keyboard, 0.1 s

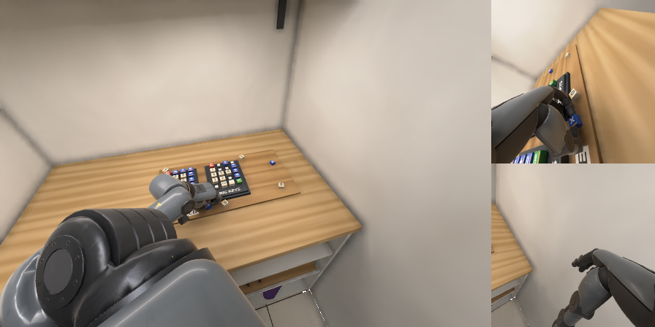R 340 199 133, 0 100 0, 77 0 64, 96, tips 17 -13 122, 29 106 123, 6 107 125, -18 107 121. L -142 591 424, -9 98 19, -82 3 -57, 9, tips 17 -28 108, 25 -62 109, 6 -44 75, -13 -40 67. Base. Head 50 42. Camera 607, 0 67 75, 100 0 0

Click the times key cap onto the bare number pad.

L> x2 thumb 0 0 -1
